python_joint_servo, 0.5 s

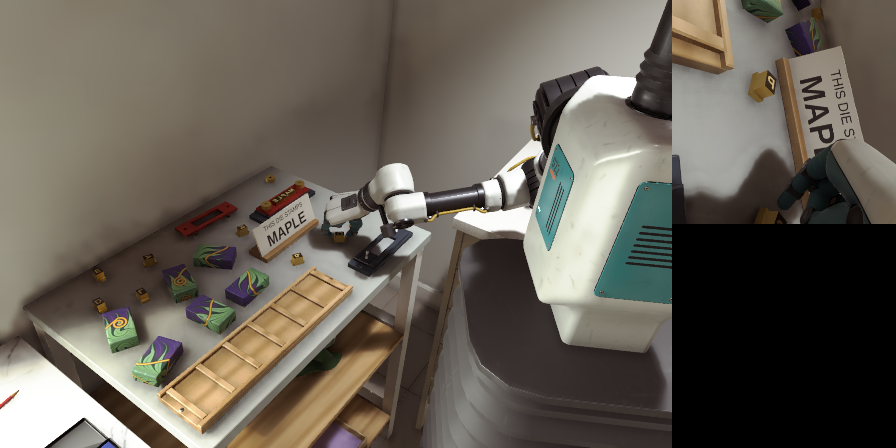R joints -23 41 107 7 -45 8, 361 -464 885, 7 -42 -90, 99 17 0, 19, tips 15 23 124, 15 71 125, 6 43 74, -10 40 66, -21 39 59. Torso joints 462. Base. Camera 288 584 1654, 6 -81 -58, -99 -11 4
arm.servo_j([-0.408, 0.720, 1.872, 0.122, -0.783, 0.147])
arm.gripper.move(0.019)
arm.move_thumb(0.015, 0.023, 0.124)
arm.move_index(0.015, 0.071, 0.125)
arm.move_middle(0.006, 0.043, 0.074)
arm.move_ring(-0.010, 0.040, 0.066)
arm.move_little(-0.021, 0.039, 0.059)
torso.move(0.462)
base.move(0.000, 0.000, 0.000)

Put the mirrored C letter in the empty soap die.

arm.servo_j([-0.408, 0.716, 1.869, 0.121, -0.780, 0.145])
arm.gripper.move(0.003)
arm.move_thumb(0.015, 0.034, 0.124)
arm.move_index(0.015, 0.060, 0.125)
arm.move_middle(0.006, 0.044, 0.074)
arm.move_ring(-0.011, 0.040, 0.066)
